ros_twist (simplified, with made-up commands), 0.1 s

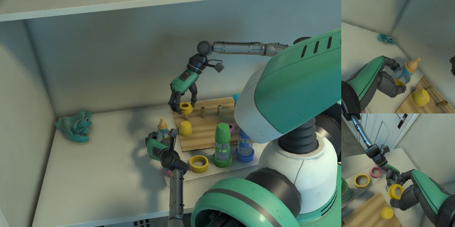R 528 -228 197, 1 -1 -100, 29 96 0, 46, tips 16 15 124, 24 74 125, 6 76 125, -10 43 56, -22 41 51. L 589 -162 69, 40 -86 -33, -91 -42 0, 45, tips 16 -15 124, 25 -74 125, 7 -76 125, -10 -43 56, -22 -42 51. Base. Camera -126 545 883, 56 -60 -57, -76 -65 -6

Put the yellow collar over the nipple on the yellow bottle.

right_twist: {linear: {x: 0.110, y: 0.125, z: 0.018}, angular: {x: 0.00, y: 0.00, z: 0.68}}
right_gripper: {position: 0.031}
right_thumb: {thumb_x: 0.000, thumb_y: 0.000, thumb_z: 0.000}
right_index: {index_x: 0.000, index_y: 0.000, index_z: 0.000}
right_middle: {middle_x: 0.000, middle_y: 0.000, middle_z: 0.000}
right_ring: {ring_x: 0.000, ring_y: 0.000, ring_z: 0.000}
right_little: {little_x: 0.000, little_y: 0.000, little_z: 0.000}
left_twist: {linear: {x: 0.000, y: 0.000, z: 0.000}, angular: {x: 0.00, y: 0.00, z: 0.00}}
left_gripper: {position: 0.030}
left_thumb: {thumb_x: 0.000, thumb_y: 0.000, thumb_z: 0.000}
left_index: {index_x: 0.000, index_y: 0.000, index_z: 0.000}
left_middle: {middle_x: 0.000, middle_y: 0.000, middle_z: 0.000}
left_ring: {ring_x: 0.000, ring_y: 0.000, ring_z: 0.000}
left_little: {little_x: 0.000, little_y: 0.000, little_z: 0.000}
cmd_vel: {linear: {x: 0.000, y: 0.000}, angular: {z: 0.00}}
